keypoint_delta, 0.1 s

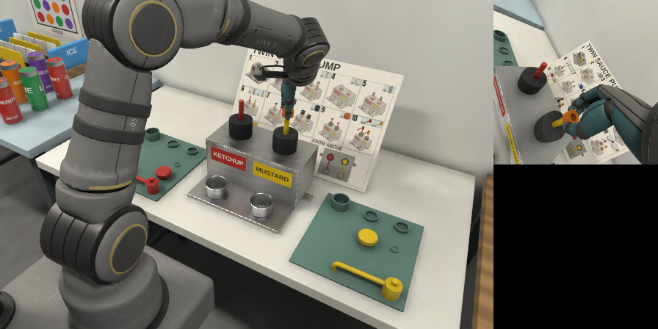R 99 398 728, 0 100 0, 7 0 100, 18, tips 12 23 104, 20 53 106, 5 54 105. Base. Camera 616, 1 60 80, 100 -2 0

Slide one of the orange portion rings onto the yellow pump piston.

R500522500501500514498500486t501512496i499493498m500494498
